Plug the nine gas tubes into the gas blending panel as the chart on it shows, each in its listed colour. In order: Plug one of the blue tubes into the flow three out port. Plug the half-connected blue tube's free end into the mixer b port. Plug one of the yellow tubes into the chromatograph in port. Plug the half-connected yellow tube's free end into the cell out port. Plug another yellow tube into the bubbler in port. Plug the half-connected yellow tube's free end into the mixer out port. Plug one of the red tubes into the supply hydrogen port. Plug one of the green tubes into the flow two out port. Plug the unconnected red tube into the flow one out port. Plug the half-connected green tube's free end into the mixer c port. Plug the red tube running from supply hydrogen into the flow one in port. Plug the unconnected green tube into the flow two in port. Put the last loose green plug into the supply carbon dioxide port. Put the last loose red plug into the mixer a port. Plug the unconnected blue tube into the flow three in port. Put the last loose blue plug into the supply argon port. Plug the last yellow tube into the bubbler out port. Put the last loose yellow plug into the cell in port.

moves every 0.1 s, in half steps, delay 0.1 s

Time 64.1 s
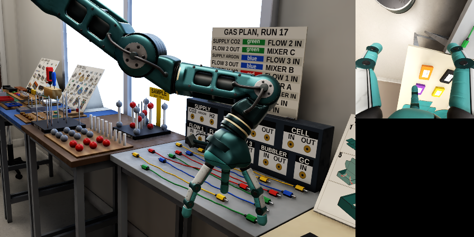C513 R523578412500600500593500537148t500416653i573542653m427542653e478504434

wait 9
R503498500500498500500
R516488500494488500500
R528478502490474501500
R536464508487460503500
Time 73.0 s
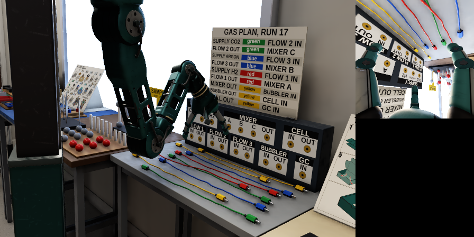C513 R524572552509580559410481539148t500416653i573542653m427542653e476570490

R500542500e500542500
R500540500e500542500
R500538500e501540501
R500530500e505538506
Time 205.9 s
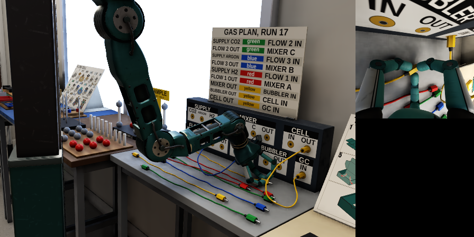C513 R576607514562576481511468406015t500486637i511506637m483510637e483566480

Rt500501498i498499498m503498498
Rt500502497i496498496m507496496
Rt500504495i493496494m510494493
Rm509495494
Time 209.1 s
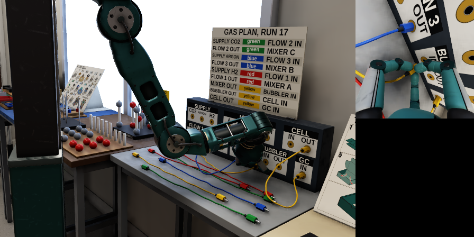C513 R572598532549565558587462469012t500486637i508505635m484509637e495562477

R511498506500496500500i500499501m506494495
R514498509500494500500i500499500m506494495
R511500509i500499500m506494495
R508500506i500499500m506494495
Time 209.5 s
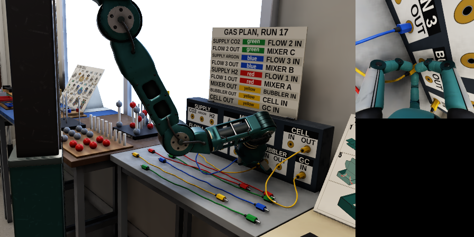C513 R574598533547565560588462472012t500486637i508505636m484509637e499561478

R507500505i500499500m506494495
R507498505503502497500i500499500m506494495
R505496503511508488500i500499500m506494495
R504494502517514480500i499498499m506493494
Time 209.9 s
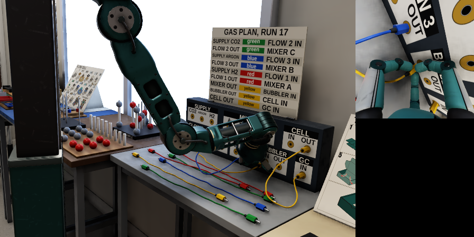C513 R575598534551562560586460468012t500486636i508505635m484509636e497561478

R503494503518514476500t500505496i500499500m506494495
R503494503515512478500i496498497m506494496
R505496503t500506496i496498496m507493495
R507498505t500507496i496497496m508492494
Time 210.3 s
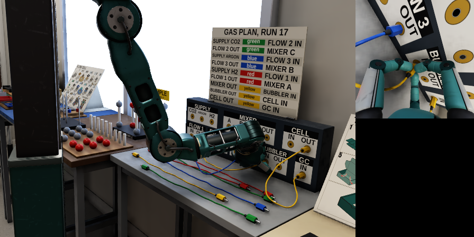C513 R576597534563548561577453457010t500485636i505503633m484509636e489565476

R508498506501500499500t500507495i498499498m508492494
R508498506i499499500m508492494
Rm508492494
Rm508492494
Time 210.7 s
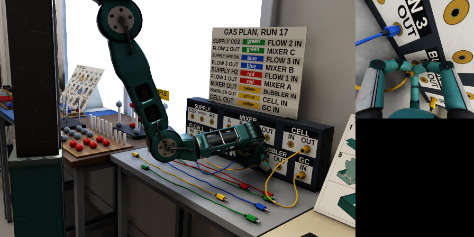C513 R576597535563548561577453457009t500485636i505503632m484509636e490565476

Rm508492494
Rm508492494
Rt500505497i500499500m505495497
R501500501t500501500m501499500
Rt500499500i501500500m499500500
R500500500t500498500i502501500m498501500
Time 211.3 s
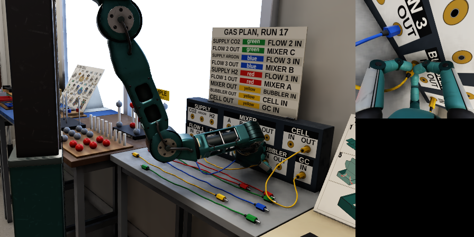C513 R576597535563547561577453457010t500485637i505503632m483510636e489565476

R500502500504500496500t500497499i503502500
R499506499512504487500t500497500i503502500m497502500
R496508496517506477500t500496500i504502500
R495508494520506474500m499501500
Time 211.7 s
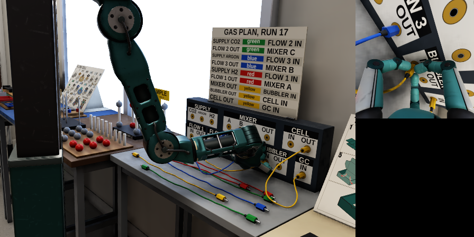C513 R577597535569536563571449452017t500481636i508505632m481511636e485566475

R495508494520508474500m501499500
R496510496520508474500i506503502m502499500
R496508496515506478500i507504503
R499504496508504488500i506504503
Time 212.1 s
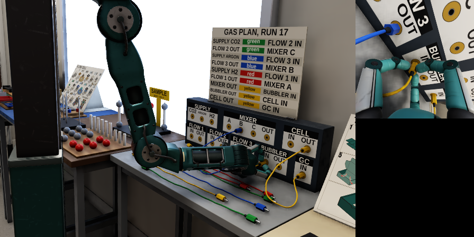C513 R576598534577514563559445441021t500479636i513508634m482511636e479568473

hold
Ri502501502
Rt500505500i497498501m504498500
Rt500506500
Ri496498500m504498500
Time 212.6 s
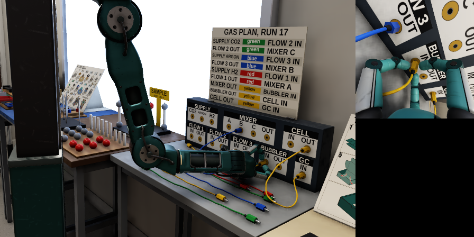C513 R576598533577512562557444440018t500483637i514508636m484509636e478568473

Rt500499500i496498500m504498500
Rt500498500i496498500m504498500
Ri496498500m501500500
Ri499500500
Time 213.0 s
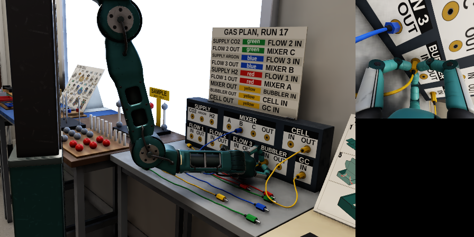C513 R576598533577512562557444440014t500482637i511506637m487507637e478568473

Rt500507496i492496494m508495494
Rt500513492i485491487m516491487
hold
R500502500t500513491i483490485m517490486
